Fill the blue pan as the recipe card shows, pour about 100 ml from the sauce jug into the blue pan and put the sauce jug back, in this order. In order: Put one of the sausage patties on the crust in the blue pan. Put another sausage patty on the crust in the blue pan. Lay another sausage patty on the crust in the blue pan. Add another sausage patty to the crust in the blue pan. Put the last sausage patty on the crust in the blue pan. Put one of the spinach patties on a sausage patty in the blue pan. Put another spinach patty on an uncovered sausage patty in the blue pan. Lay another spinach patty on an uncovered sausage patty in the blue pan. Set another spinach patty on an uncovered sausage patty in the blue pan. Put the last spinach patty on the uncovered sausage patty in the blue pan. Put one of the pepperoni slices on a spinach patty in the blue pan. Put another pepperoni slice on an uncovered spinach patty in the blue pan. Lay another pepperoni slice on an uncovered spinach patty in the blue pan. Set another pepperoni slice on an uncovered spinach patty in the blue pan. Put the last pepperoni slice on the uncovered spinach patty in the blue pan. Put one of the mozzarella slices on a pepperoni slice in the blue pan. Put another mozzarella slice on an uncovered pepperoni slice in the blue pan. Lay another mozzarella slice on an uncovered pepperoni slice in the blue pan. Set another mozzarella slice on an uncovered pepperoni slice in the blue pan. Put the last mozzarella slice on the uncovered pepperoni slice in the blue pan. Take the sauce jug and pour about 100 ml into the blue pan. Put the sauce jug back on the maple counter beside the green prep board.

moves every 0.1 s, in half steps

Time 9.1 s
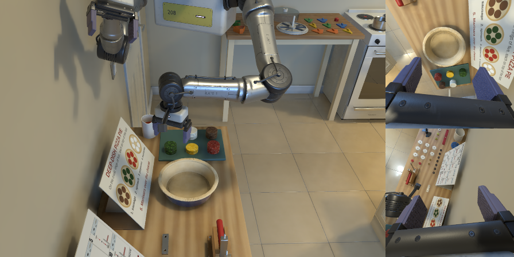C537 R446579453504570429415465460094e428616525 L480669468500600500408500539094e560628485

hold
hold
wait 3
L502506504
L504518512500498498500
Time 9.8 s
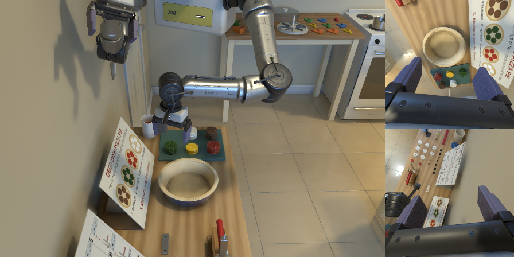C537 R446579453504570429415465460094e428616525 L480670469500600500408500539094e560628485

L508532524500498496500
L510548538498498494500e504534522
L514560550498496494500e508546530
L516570564498496492500e510552538
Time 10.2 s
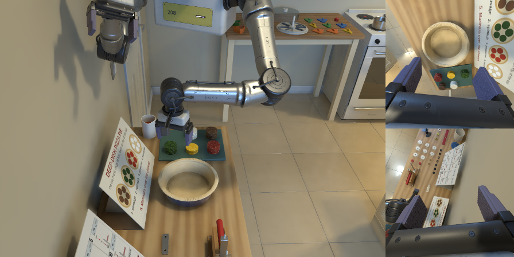C537 R446579453504570429415465460094e428616525 L482679476504600499407504537094e561635489

L522576576498494492500e514556544
L524578590498494494500e518560554
L528580602498494494500e522564562
L528578614496494494500e522562570
